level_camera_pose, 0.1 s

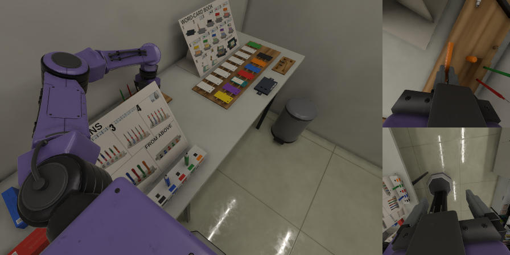R 346 257 83, 0 100 0, 81 0 -59, 94. L -199 605 583, -18 95 -26, -92 -7 38, 11. Base. Head 36 54. Camera 674, 0 81 59, 100 0 0
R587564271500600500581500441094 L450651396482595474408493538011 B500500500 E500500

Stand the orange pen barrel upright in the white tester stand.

L464643401472595484406477526000 E499500
